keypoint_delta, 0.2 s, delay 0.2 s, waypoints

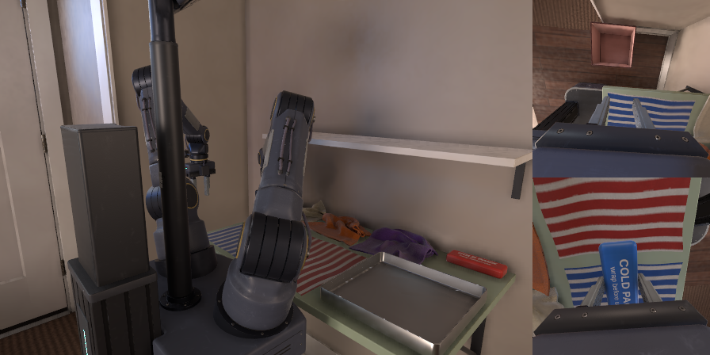R 20 400 1091, 3 100 2, -75 4 -65, 57. L -251 339 1242, 0 100 0, 76 0 65, 41. Base. Camera 489, 0 22 98, 100 1 0

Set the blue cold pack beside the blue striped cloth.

R436522542504496506511502513 L501500500500500500500500500 B500500500
